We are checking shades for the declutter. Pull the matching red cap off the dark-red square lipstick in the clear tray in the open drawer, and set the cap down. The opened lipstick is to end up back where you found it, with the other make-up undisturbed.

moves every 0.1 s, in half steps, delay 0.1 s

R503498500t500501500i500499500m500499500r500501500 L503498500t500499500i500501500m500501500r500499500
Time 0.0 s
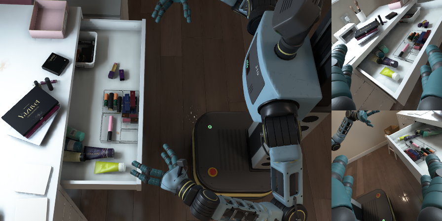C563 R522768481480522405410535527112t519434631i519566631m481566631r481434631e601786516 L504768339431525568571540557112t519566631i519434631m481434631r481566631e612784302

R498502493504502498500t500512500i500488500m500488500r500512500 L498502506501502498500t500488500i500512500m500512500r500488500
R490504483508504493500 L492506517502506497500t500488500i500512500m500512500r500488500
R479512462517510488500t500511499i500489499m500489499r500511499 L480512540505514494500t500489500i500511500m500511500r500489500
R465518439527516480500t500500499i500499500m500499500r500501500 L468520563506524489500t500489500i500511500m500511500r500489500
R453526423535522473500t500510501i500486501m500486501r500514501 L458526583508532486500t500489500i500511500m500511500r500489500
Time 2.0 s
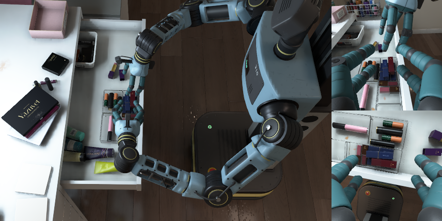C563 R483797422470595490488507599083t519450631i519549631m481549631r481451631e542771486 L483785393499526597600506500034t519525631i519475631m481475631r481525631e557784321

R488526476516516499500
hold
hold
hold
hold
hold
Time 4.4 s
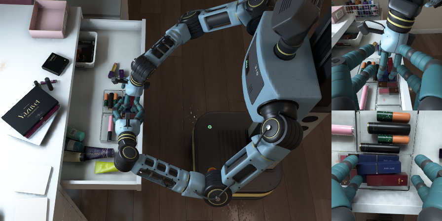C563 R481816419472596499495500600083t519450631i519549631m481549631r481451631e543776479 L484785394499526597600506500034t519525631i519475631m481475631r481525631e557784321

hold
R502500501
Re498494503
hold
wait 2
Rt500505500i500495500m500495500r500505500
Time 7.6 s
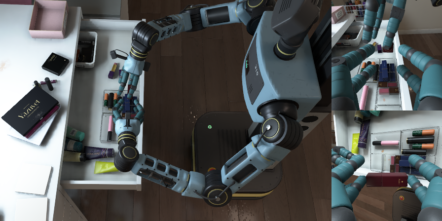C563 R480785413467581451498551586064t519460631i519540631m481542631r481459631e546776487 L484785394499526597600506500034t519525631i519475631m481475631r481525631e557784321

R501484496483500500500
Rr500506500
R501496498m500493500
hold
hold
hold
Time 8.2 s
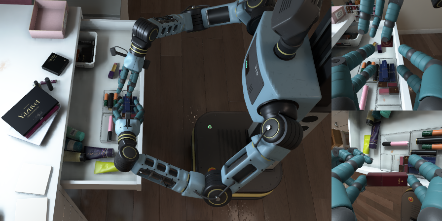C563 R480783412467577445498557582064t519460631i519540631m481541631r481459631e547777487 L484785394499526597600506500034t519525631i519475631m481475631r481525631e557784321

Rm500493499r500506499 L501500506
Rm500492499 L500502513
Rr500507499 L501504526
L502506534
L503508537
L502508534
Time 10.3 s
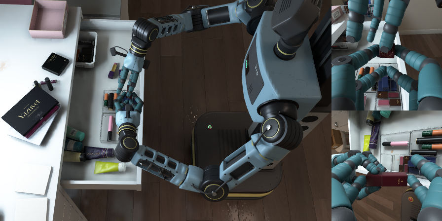C563 R480782412467577445498557582075t519454631i519546631m481542631r481458631e547777487 L483787402499526597600506500014t519515630i519485630m481495627r481505627e556785325

Ri500501500m500501500r500499500 Lt500487495i500519492m500509495r500491495
Rm500501500r500499500 Li500518493m500509496r500491496
R502496501t500506500i500495500 Lt500488496i500517493m500508496r500492496
R502490507t500512500i500489500m500501500r500499500 Lt500489496i500516493m500507497r500493497
R503482512500498503500t500512500i500489500 Lt500490497i500516494m500506497r500494497
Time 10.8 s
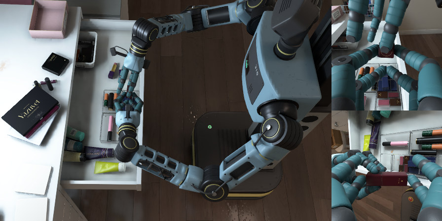C563 R480782412467577445498557582067t519459631i519542631m481543632r481457632e547777487 L483787402499526597600506500015t519515630i519485630m481494628r481506628e556785325

R504474521500490507500t500512500i500489500 Li500515495m500505498r500495498
R505470524499480512500t500512500i500488500m500501500 Lt500491497i500514495m500504498r500496498
R507478525497462520500t500505500i500489500r500499500 Li500513495
R507488520495448531500t500505500i500495500 Lt500493498i500512496m500502499r500498499
R508500516491438538500t500502499i500498499m500500499r500501499 Li500511496m500501499r500499499
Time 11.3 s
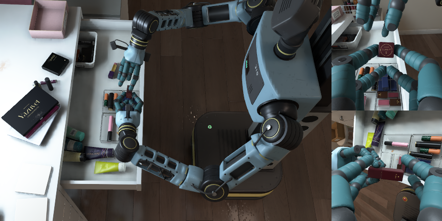C563 R480778416470573439477557579038t519473631i519527632m481544632r481456632e548777491 L483787402499526597600506500015t519515631i519484631m481494628r481506628e556785325

R508504513491436543500t500509498i500489497m500488499r500513499 Lt500494498
R506506512490436547500t500501500i500497500m500497500r500503500 Li500510497m500501500r500499500
R507506510489436549500m500488500r500512500 Li500510496
R507506510486438552500i500503501m500488500r500512500
R509506512485442554500
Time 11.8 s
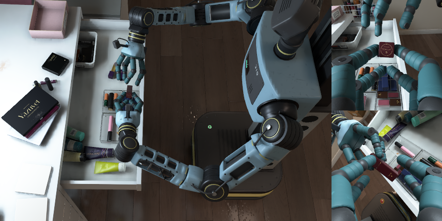C563 R482778418481559422428545552031t519476631i519523631m481533631r481468631e552780495 L483787402499526597600506500015t519516631i519484631m481493628r481507628e556785325

R507506510483444557500t500507498i500490497m500491498r500509498 Lt500494498m500501499r500499499
R507508510481446558500t500515495i500477492m500480494r500520494 Li500509497m500500499r500500499
R507508510479450559500t500498500i500502500m500498500r500502500 Lt500495498
R507508508479454559500
R507508498479462552500 Lt500493498i500511496m500502500r500498500
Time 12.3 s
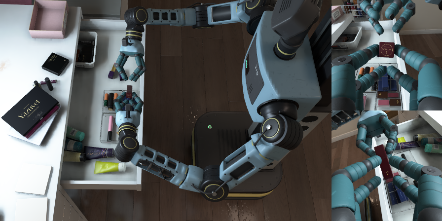C563 R483780420492542409402513514023t519479630i519518629m481521630r481480630e555783494 L483787403499526597600506500016t519516631i519484631m481492628r481508628e556785325

R505510486485470541500i500507502 Lt500492497i500513495m500504499r500496499
R503510480491482526500 Lt500491497i500514494m500505498r500495498
R503508480
R502504487 Lt500492497i500513495m500503498r500497498
Li500512496m500503499r500497499
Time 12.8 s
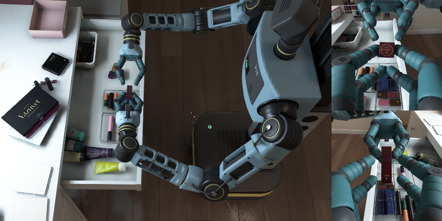C563 R484782417498534406400495500033t519475631i519525631m481524631r481476631e555785491 L483787402499526597600506500015t519516631i519485630m481494628r481506628e556785325

Lm500502499r500498499
Li500512495m500503499r500497499
Li500513495
hold
R502500497
R500502493
R501506486498502499500
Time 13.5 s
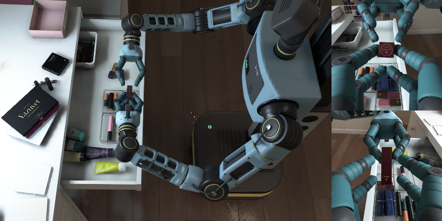C563 R484782416498534406400495501033t519475631i519525631m481524631r481476631e555785490 L483787402499526597600506500015t519515631i519484631m481493628r481507628e556785325

R501508478497502498500
R502510477497504498500t500511500i500488500m500488500r500511500
R503510480
R501506486t500511500i500489500m500489500r500511500
Rt500506498i500489496m500490496r500510496
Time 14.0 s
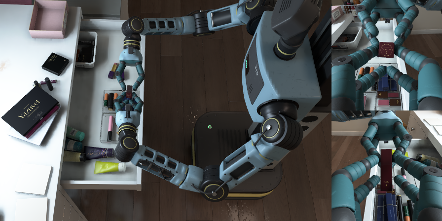C563 R484784412497533406400496502015t519485631i519516631m481516631r481483631e555786488 L483787402499526597600506500015t519515631i519484631m481493628r481507628e556785325

Rt500512494i500479489m500478489r500523489
Rt500516491i500473483m500469482r500531482
Rt500511494i500482489m500472485r500528485
Rt500504498i500493496m500480490r500520490
R503500500t500496501i500503501m500490496r500511496
R503502502t500491503i500510504m500498499r500503499
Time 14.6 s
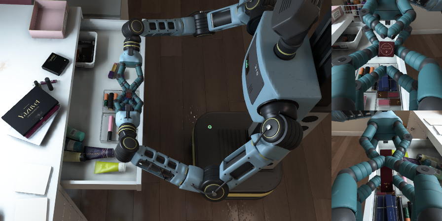C563 R484784412496533406400496502000t519492628i519503626m481515631r481484631e555786488 L483787402499526597600506500015t519515631i519484631m481493628r481507628e556785325

R502504507i500510503
R502508514t500499500i500502500m500491496r500509496
R502514521t500505498i500494497m500487495r500513495
R502522531t500510496i500486494m500481492r500520492
R501526538t500510495i500485492m500477489r500523489
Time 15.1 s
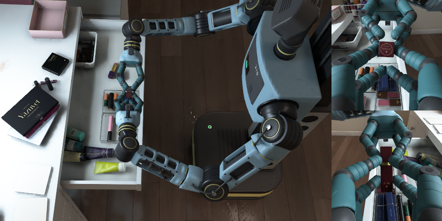C563 R484786414496533406400496503003t519488628i519507627m481516630r481484630e557787489 L483787403499526597600506500015t518515631i519484631m481493628r481507628e556785325

R501532543t500507497i500489495m500478490r500522490
R502530541t500500501i500500501m500487495r500513495
R502522531t500493503i500510504m500497499r500503499 Lt500493498
R502514521t500493503
Rt500496501i500505502m500494498r500506498
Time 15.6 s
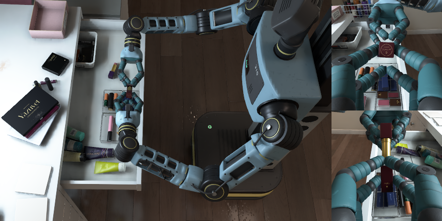C563 R484791422496532405400496503000t519489629i519505627m481516631r481484631e559787492 L483787403499526597600506500015t518515631i519484631m481493628r481507628e556785325

Rt500504498i500495498m500487495r500513495
Rt500510496i500487494m500480492r500519492
Rt500511496i500485493m500479491r500521491 Li500512495m500502499r500498499
Rt500506498i500490495r500520491 Lt500493498
R502500501t500498501i500501501m500489496r500512496 Li500511496
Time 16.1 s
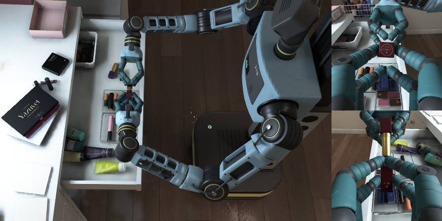C563 R484792423496533406400496502000t519492627i519503626m481515630r481485631e559787492 L483787402499526597600506500015t518516631i519485631m481493628r481507628e556785325

R503504510504506495500t500493503i500510504m500497499r500503499
R502508521509512492500t500493502 Lt500493498m500501500r500499500
R499512542519526482500t500497501i500505502m500494498r500506498
R493512560526536475500t500503499i500496498m500489496r500511496
R490510574533548469500t500509497i500488495m500483493r500517493 Lt500494498i500510496
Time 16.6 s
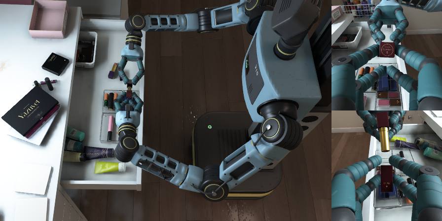C563 R483794427490539409401502511009t519485630i519511629m481516631r481484631e562787497 L483787402499526597600506500015t518516631i519485630m481493628r481507628e556785325

R485504584534554468500t500509496i500486493m500481491r500519491 Lm500501500r500499500
R484500588533558469500t500505497i500492496m500482492r500518492 Li500509497m500500499r500500499
R483500590531560471500t500499500i500499500m500488495r500512495
R482500588530562473500t500493502i500509503m500497499r500503499 Lt500495498i500508497m500499500r500501500
R482500588528566476500 Lt500494498i500510496m500501500r500499500
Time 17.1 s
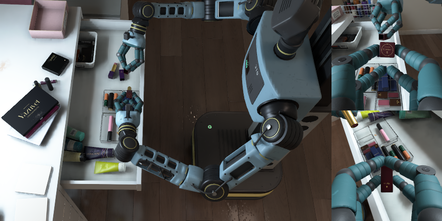C563 R480796444471561426413516547000t519491628i519504626m481515630r481485630e566783507 L483787403499526597600506500016t518516631i519484631m481493628r481507628e556785325

R482500588526568479500t500497501i500505502m500494498r500506498 Lt500493498i500511496m500502500r500498500
R482500588523570482500t500505499i500494498m500487495r500514495e506474529 Lt500492497i500512495m500504498r500496498
R481502586522570487500t500512495i500484492m500478490r500522490
R481506586523572489500t500513494i500481490m500474487r500526487 Lm500502499r500498499
R484518575520572493500t500507497i500489494m500477489r500523489
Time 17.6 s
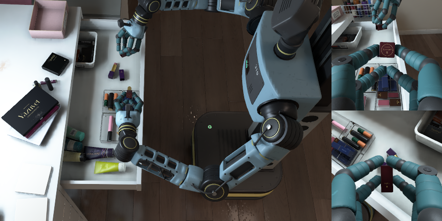C563 R475797465452579462453514587000t519492627i519503626m481515630r481485630e568777515 L483787403499526597600506500015t518516631i519485630m481493628r481507628e556785325

R487534565520572497500t500500501i500499499m500485494r500514494 Li500513495m500503499r500497499
R491556548516568502500t500494503i500508504m500495499r500505499
R494574535515560504500t500493502i500510504m500497499r500503499
R496586522510544503500
R498590513509528502500t500501500i500499500m500491497r500509497
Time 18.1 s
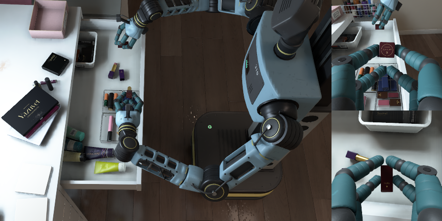C563 R471807478443582498500503600008t519486630i519510629m481516631r481484631e569781512 L483787403499526597600506500015t518516631i519485630m481493628r481507628e556785325

R501580506504514501500t500507498i500490496m500484494r500516494
R503564502t500513495i500482491m500477489r500523489
R503544500t500509496i500487493m500479490r500521490e506508495
R503526500t500503498i500495497m500482492r500517492
Rt500493504i500512505m500499501r500501501
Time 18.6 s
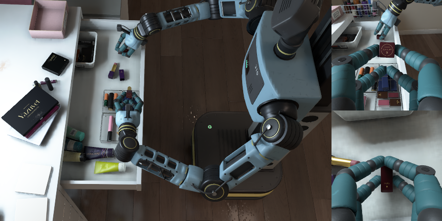C563 R471821480443582505509500600000t519492628i519503626m481515630r481485631e571784510 L483787403499526597600506500015t518516631i519485630m481493628r481507628e556785325

R503504500
R503502500
Rm500497500
hold
Rt500500499m500496499r500504499
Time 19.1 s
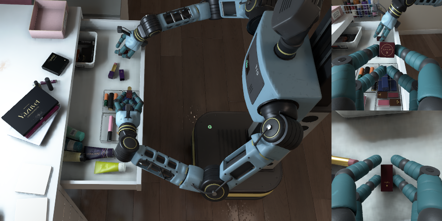C563 R471822480443582505509500600013t519485632i519515631m481517632r481483632e572784510 L483787403499526597600506500015t518516631i519485630m481493628r481507628e556785325

Rt500493499i500508500m500504499r500496499
Rt500493500m500505499r500494499
Ri500506500m500506499r500494499
hold
Rm500502500r500499500
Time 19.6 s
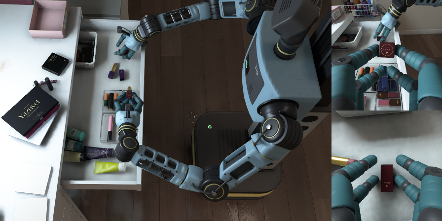C563 R471822480443582505509500600027t519478631i519522631m481522631r481478631e572784510 L483787403499526597600506500015t518516631i519485630m481493628r481507628e556785325

hold
R500492500
R500482500
R502460497t500488500i500512500m500511500r500489500
R503434492496498499500t500476500i500524500m500523500r500477500
R504406485487498498500t500477500i500523500m500523500r500477500
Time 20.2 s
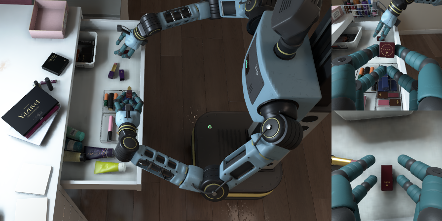C563 R471817479443582504509501600048t519467632i519531631m481531631r481469631e571783510 L483787403499526597600506500015t518516631i519485630m481493628r481507628e556785325

R504386478479496494500
R507382463473494493500e464474501
R512388447469492492500
R516406428467490491500
R524424408467490491500
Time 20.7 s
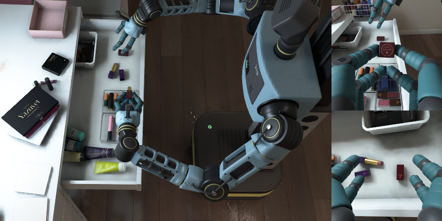C563 R473794471447584487505519598077t519453631i519546631m481547631r481454631e565779510 L483787403499526597600506500015t518516631i519485630m481493628r481507628e556785325

R527440393470492490500
R530448385470492490500
R531454384470492487500
R531454384470492487500
R531454384470490487500e467504448
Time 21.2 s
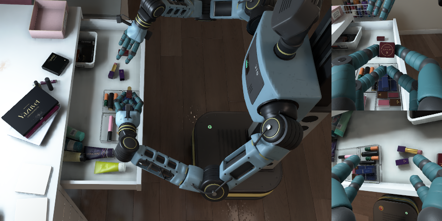C563 R479783447455582466502539592078t519453631i519547631m481547631r481453631e557781500 L483787403499526597600506500015t518516631i519485630m481493628r481507628e556785325

R531456384468490489500e468502446
R527462386471490489500
R518472392471492489500
R506484402476494489500
R495502416480494493500
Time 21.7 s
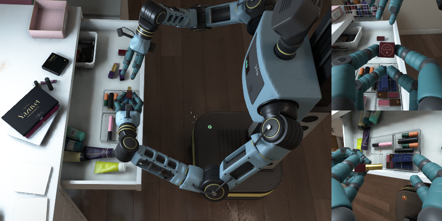C563 R483776423464577447501557582078t519453631i519547631m481547631r481453631e551781489 L483787402499526597600506500015t518516631i519485630m481493628r481507628e556785325

R491514436486496495500
R489518457
R492514477
hold
hold
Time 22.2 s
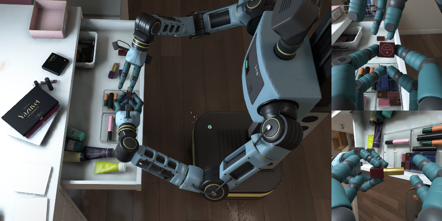C563 R481779414467575442501562579078t519453631i519547631m481547631r481453631e549782483 L483787402499526597600506500015t518516631i519485630m481493628r481507628e556785325

R502500501
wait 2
R500502497
R499506494500498500500
R496512489499498502500
R492518487500496503500
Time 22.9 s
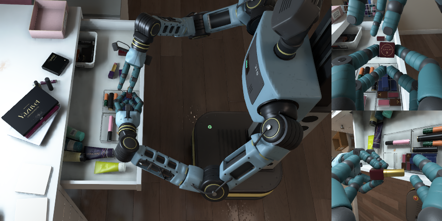C563 R481780413467574442501562579078t519453631i519547631m481547631r481453631e550782482 L483787402499526597600506500015t518516631i519485630m481493628r481507628e556785325

R492518487
R494514488
hold
hold
R503500500499500502500
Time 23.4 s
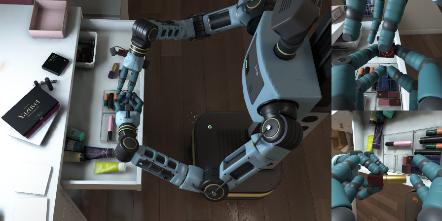C563 R479783411467574442499562579078t519453631i519547631m481547631r481453631e550783481 L483787402499526597600506500015t518516631i519485630m481493628r481507628e556785325

Rt500505500i500495500m500495500r500505500
R502498501t500509500
Rt500504500i500495500
Rt500504500i500495500m500495500r500505500
Rt500503500i500495500m500495500r500505500
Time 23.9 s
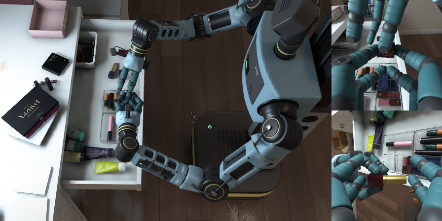C563 R479783411467574441499562578066t519459631i519541631m481542631r481458631e550783481 L483787402499526597600506500015t518516631i519485630m481493628r481507628e556785325

Rt500502500i500497500m500497500r500503500
Rt500509499i500486499m500486499r500514499
Rt500515497i500477496m500477496r500523496
Rt500499500i500501500m500498500r500501500 Lt500494498i499509496m500502499r500498499
Lt500498500i500503499m500501500r500499500
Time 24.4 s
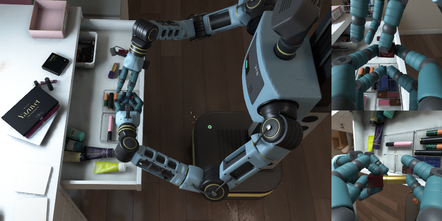C563 R479783411467574441499562579038t519471630i519525630m481539631r481462631e550783481 L483787402499526597600506500015t518516631i519485630m481493628r481507628e556785325

Lt500501500i500499500m500499500r500501500
Lt500503500i500497500m500497500r500503500
Ri500503500m500497500 Lt500505500i500495500m500495500r500505500
Lt500507500i500493500m500489502r500511502
Rm500496500r500502500 Lt500504500i500496501m500489503r500511503
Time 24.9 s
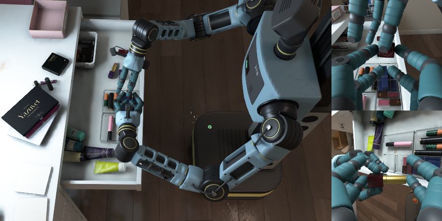C563 R479783411467574441499562579059t519462631i519537631m481540631r481461631e550783481 L483787402499526597600506500026t518521631i519479631m481488628r481512628e556785325

Rr500503500 Li500498500m500491502r500509502
R502500501 L501498498t500504500i500495500m500489501r500511501
R501504506m500496500 L503496490t500516500i500484500m500480501r500520501
R502508511503500500500m500495499 L502492477t500527500i500472500m500470501r500530501
R502518517510500500500r500504499 L503486452t500534500i500465500m500463500r500537500
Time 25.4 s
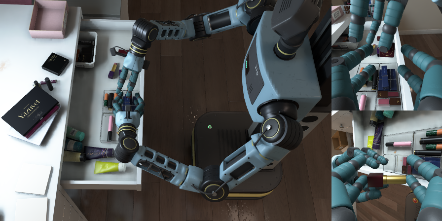C563 R479783412467574441499562579059t519462631i519538631m481539631r481461631e550783482 L483787401499526597600506500058t518538632i519464632m481465632r481535632e556785324

R504524518517498500500 L502480434t500526500i500472500m500471500r500529500
R505532514527498500500 L503478422t500516499i500481499m500481499r500519499
R507536508533498499500m500495500r500505500 L503478425t500507499m500491499r500509499
R508538506540500500500 L503484442
R508536503541498498500 L502488464
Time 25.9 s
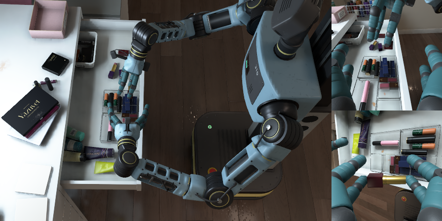C563 R480790414468584456498546589059t519462631i519538631m481539631r481461631e549782482 L484783387499526597600506500112t518566631i519434631m481434631r481566631e558783318

R506538505543498499500r500506500 L503494482
R506538505544498498500 L502496494
R507540508544498498500m500494500
R507542510542498497500r500506500
R507548510535498496500
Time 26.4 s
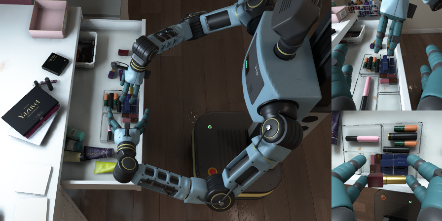C563 R481799416470594484497516599059t519462631i519538631m481539631r481461631e545778478 L484782384499526597600506500112t518566631i519434631m481434631r481566631e559782317

R507552508528498496500e492494487
R504548505r500507500e499500494
R502538504m500493500
R502524501
hold
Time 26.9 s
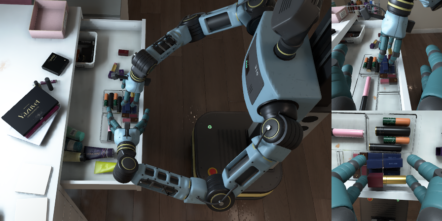C563 R481809417472596495496504600059t519462631i519538631m481539631r481461631e544778476 L484782384499526597600506500112t518566631i519434631m481434631r481566631e559782317

R502502501
hold
Rr500508499
Rm500492500
R502502501
R502506501500498500500
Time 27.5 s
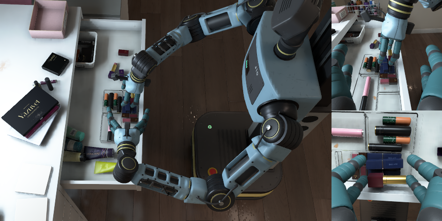C563 R481809417471596495496504600059t519462631i519538631m481539631r481462631e544778476 L484782384499526597600506500112t518566631i519434631m481434631r481566631e559782317

R502516501
R503524502500496500500m500491499
R503530502
R503530502
R502526501
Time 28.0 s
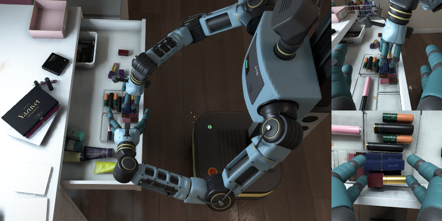C563 R482814418472596495494504600059t519462631i519538631m481538631r481461631e546780477 L484782384499526597600506500112t518566631i519434631m481434631r481566631e559782317

R502518501
R502510501m500491499r500509500
hold
hold
hold
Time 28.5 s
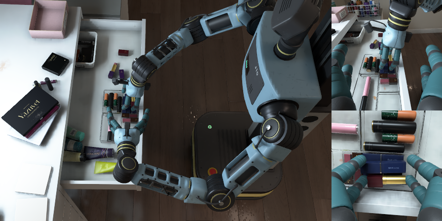C563 R481817418472596495494504600059t519462631i519538631m481538631r481461631e546780477 L484782384499526597600506500112t518566631i519434631m481434631r481566631e559782317

Rt500495500i500505500m500496499r500504500
Rm500497499
Rm500498500r500503500
Rm500498500
Rm500499500r500502500
R502492501m500499500r500501500
R502480501m500499500
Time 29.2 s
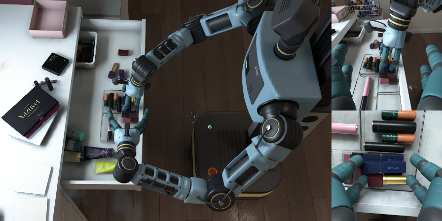C563 R481817418472596495494504600069t519457631i519542631m481540631r481461631e546780477 L484782384499526597600506500112t518566631i519434631m481434631r481566631e559782317

R502458501m500501500r500500499
R503438500t500495500i500505500m500506500r500494500
R508416503499500504500t500485500i500516500m500519500r500481500e481474506
R514402508500500510500
R528402516500500520500m500512500
